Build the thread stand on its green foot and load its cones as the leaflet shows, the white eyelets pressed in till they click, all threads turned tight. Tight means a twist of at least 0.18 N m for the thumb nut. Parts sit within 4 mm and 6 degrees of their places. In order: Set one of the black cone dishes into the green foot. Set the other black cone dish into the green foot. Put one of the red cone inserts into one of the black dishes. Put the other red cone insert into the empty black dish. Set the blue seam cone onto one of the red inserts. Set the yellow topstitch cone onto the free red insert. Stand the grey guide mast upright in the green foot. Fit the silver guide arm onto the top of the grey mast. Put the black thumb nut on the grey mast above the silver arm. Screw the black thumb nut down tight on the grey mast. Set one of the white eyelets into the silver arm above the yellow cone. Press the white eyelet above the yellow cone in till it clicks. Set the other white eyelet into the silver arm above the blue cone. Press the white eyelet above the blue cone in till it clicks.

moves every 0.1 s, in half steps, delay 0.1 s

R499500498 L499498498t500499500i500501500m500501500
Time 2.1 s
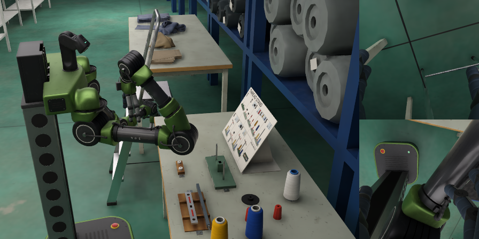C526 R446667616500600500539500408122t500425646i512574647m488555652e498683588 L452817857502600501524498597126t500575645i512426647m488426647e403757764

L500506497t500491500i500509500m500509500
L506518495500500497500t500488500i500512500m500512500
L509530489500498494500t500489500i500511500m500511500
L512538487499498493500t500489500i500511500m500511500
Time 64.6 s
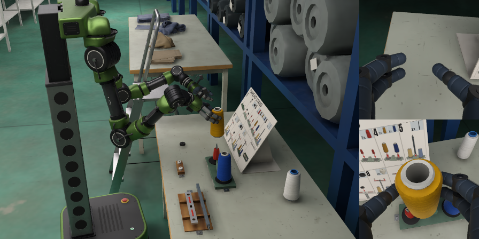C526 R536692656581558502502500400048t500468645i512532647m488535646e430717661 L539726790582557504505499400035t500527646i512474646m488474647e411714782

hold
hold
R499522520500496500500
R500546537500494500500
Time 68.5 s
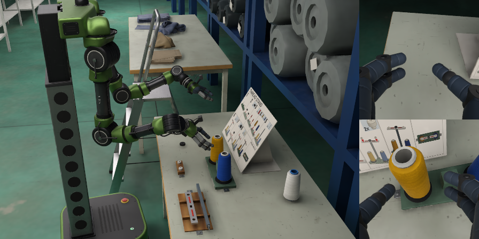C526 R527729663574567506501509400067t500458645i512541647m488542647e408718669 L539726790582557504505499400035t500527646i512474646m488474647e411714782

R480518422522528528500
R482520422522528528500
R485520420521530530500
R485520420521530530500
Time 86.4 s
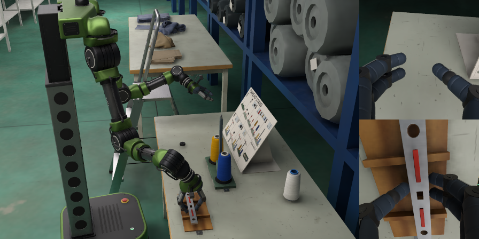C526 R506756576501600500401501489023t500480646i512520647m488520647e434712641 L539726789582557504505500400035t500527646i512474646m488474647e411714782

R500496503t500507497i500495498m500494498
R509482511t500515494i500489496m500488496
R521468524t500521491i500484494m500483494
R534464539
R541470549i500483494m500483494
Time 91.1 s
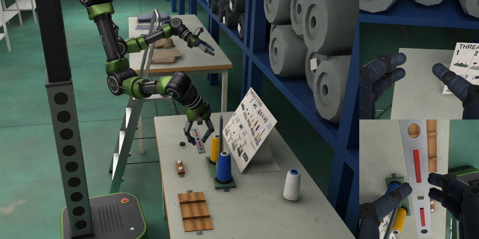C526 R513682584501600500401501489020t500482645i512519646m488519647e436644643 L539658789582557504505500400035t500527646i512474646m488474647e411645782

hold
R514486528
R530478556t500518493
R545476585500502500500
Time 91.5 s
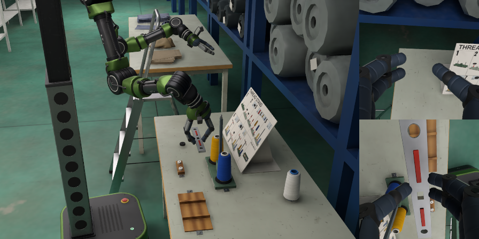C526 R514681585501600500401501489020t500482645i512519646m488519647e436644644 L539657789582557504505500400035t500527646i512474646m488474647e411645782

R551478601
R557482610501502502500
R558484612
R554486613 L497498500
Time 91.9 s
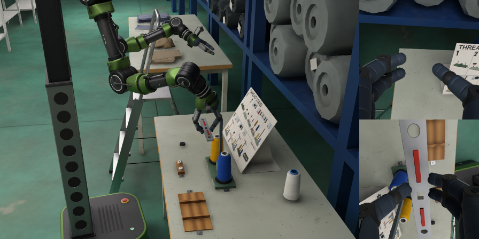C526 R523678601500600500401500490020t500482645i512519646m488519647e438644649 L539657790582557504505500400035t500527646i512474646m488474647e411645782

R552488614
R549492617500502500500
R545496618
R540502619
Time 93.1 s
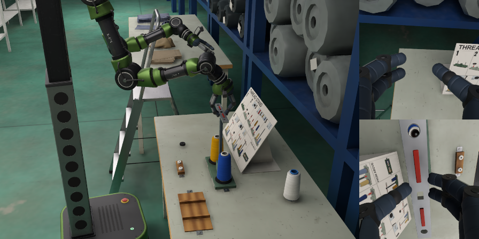C526 R541683646500600500400500491020t500482645i512519646m488519646e441645662 L539657789582557504505499400035t500527646i512474646m488474647e411645782

R499498498505502503500
R499500498507502505500
R500506497507500505500
R499512498
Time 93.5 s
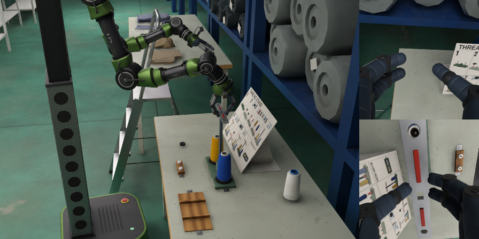C526 R541683646498600503400498492020t500482645i512519646m488519646e442645661 L539657790582557504505499400035t500527646i512474646m488474647e411645782

R496516498
R496518501
R496518501
R498518501
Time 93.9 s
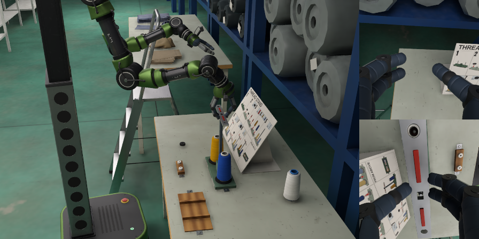C526 R541686646497600504400497491020t500482645i512519646m488519646e442645661 L539657789582557504505500400035t500527646i512474646m488474647e411645782

hold
hold
hold
hold
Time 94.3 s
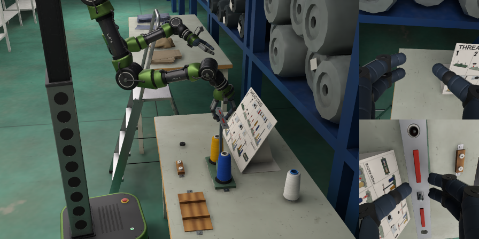C526 R541689646497600504400497491020t500482645i512519646m488519646e442645661 L539657789582557504505499400035t500527646i512474646m488474647e411645782

Rt500509497i500491497m500491497
R497492500t500501500i500499500m500499500
R497476500t500499500i500501500m500501500
R494456502t500498500i500503500m500503500
R478436514500498500500t500497500i500504500m500504500
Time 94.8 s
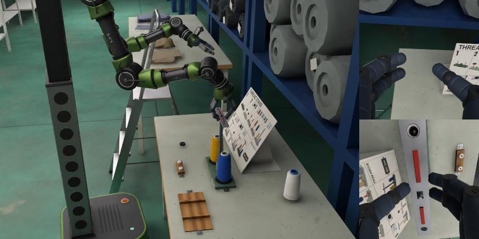C526 R541687646497600504400497491024t500479645i512521647m488521647e442645661 L539657789582557504505499400035t500527646i512474646m488474647e411645782

R457430533500494500500t500492500i500508500m500508500
R431458555500486500500t500485500i500515500m500515500
R416494574499478498500t500487500i500512500
R412530585499472498500t500491500i500508500
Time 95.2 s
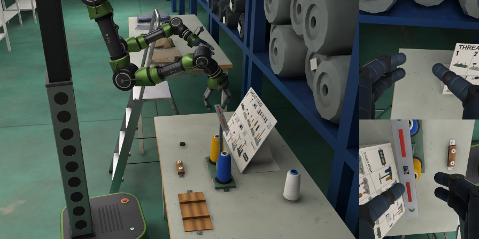C526 R534678652497600504401498486045t500469645i512531647m488531647e438646662 L539657789582557504505500400035t500527646i512474646m488474647e411645782

R418550588499472498500
R425564587500472500500
R430570588500472500500
R435576586500470500500
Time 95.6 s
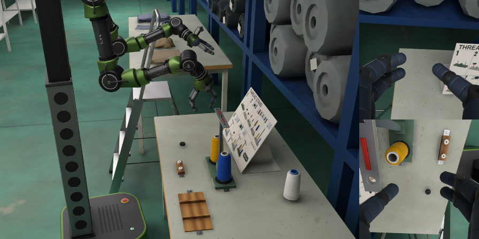C526 R520687668498600502405498469056t500463645i512536647m488536647e422649667 L539657790582557504505499400035t500527646i512474646m488474647e411645782

R439580585500470500500
R443584584502472499500
R449586585502472499500
R452588585500472497500
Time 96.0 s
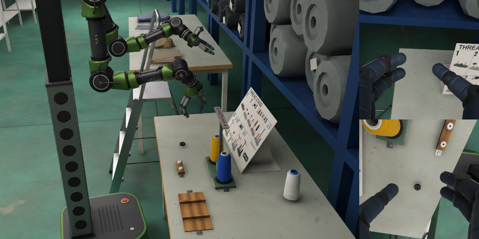C526 R510701683497600501412498452056t500463645i512536647m488537647e410649667 L539657790582557504505499400035t500527646i512474646m488474647e411645782

R456590584500472497500
R461594582502472499500
R466596580502472499500
R471600576502472499500
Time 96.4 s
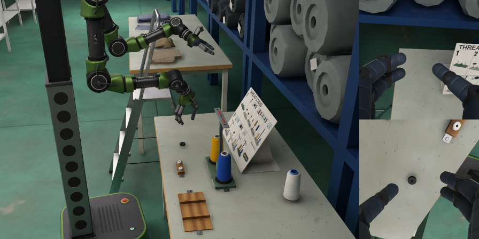C526 R502718698498600500422499438056t500463645i512536647m488537647e407649666 L539657790582557504505499400035t500527646i512474646m488474647e411645782

R474604573500472497500
R479608567500472497500
R483610560502472499500
R489604545502474499500
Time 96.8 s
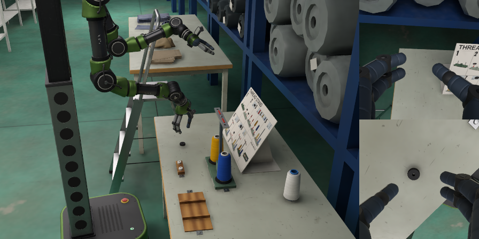C526 R499737711499600500434499425056t500463645i512536647m488537647e412650667 L539657790582557504505499400035t500527646i512474646m488474647e411645782

R494590529502478499500
R496558514502486499500
hold
hold
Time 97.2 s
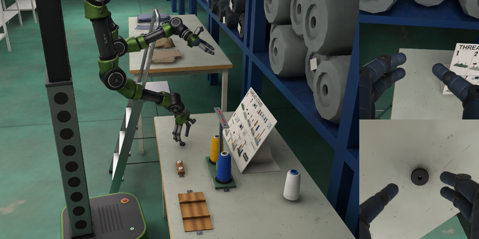C526 R498751717499600500443500418056t500463645i512536647m488537647e421649671 L539657790582557504505499400035t500527646i512474646m488474647e411645782

hold
hold
hold
hold
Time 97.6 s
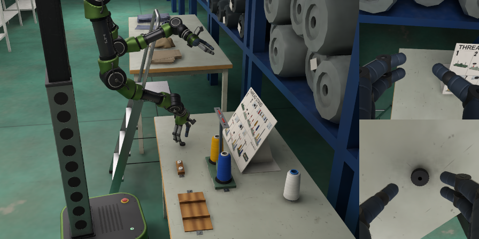C526 R498752716500600500444500417056t500463645i512536647m488537647e422649671 L539657790582557504505499400035t500527646i512474646m488474647e411645782

hold
hold
hold
R497512500499498498500t500502500i500497500m500497500
R499526498t500505500i500495500m500495500
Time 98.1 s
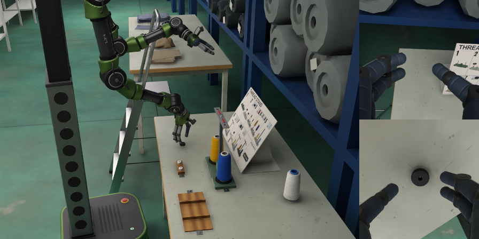C526 R498752716500600500443500417056t500463645i512536647m488537647e422649671 L539657790582557504505499400035t500527646i512474646m488474647e411645782

R500534500i500495500m500495500
R500532500t500505500i500495500m500495500
R500524500t500505500i500495500m500495500
R497514500t500505500i500495500m500495500
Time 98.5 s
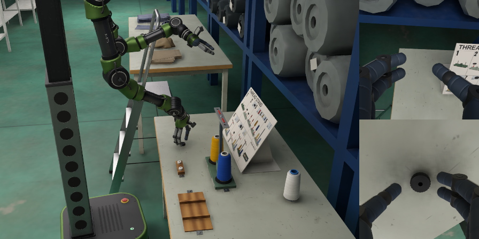C526 R498757716500600500444500417047t500467645i512531647m488532647e425649673 L539657790582557504505499400035t500527646i512474646m488474647e411645782

R499506498t500505500i500495500m500494500
Rt500505500i500495500m500494500
Rt500505500i500495500m500494500
Rt500505500i500495500m500494500
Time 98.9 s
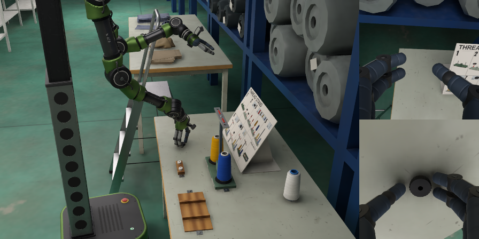C526 R498759716500600500444500417034t500474645i512525647m488525647e427648674 L539657790582557504505499400035t500527646i512474646m488474647e411645782

Rt500505500i500495500m500494500
Rt500505500i500495500m500494500
Rt500505500i500495500m500494500
Rt500501499i500499499m500498499
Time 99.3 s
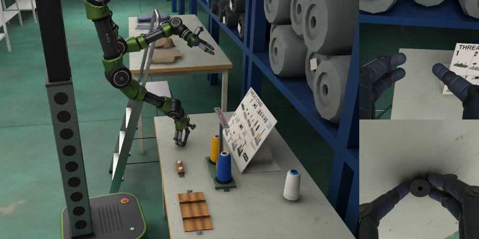C526 R498759716500600500444500417023t500479646i512520647m488519647e427648674 L539657790582557504505499400035t500527646i512474646m488474647e411645782

Rt500506498i500496498m500495498
Rt500511496i500492497m500492497
Rt500513495i500490497m500490496
R502484499502496499500
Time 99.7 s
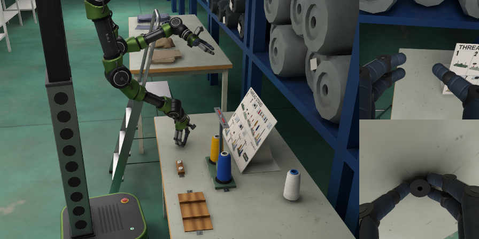C526 R498759716500600500444500417021t500480645i512519646m488518647e427648674 L539657790582557504505499400035t500527646i512474646m488474647e411645782

R506456495500492500500i500490497m500489496
R516434488500488500500
R525424480500484500500
R523440480500486500500
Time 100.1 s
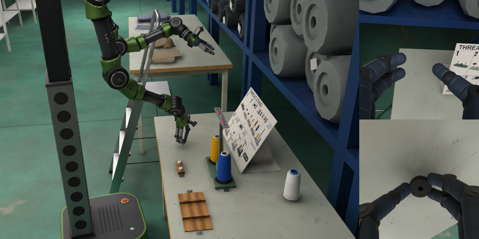C526 R499753716500600500448500415020t500481645i512519646m488518647e424649672 L539657790582557504505499400035t500527646i512474646m488474647e411645782

R515464487
R506486495
hold
hold
